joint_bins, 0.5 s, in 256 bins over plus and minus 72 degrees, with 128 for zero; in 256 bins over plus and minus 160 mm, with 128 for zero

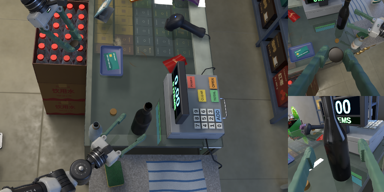R joints 88 29 -115 58 32 9 93, 822 -148 1085, 73 68 -10, 68 -73 0, 92. L joints 134 25 -95 110 -68 -10 151, 605 58 1321, 59 -28 -76, -44 -90 -1, 30. Torso joints 552. Camera 663 -552 2309, 15 39 -91, 99 -3 15

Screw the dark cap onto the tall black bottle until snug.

122 111 136 100 124 137 131 171 128 128 128 128 128 128 128 0 128
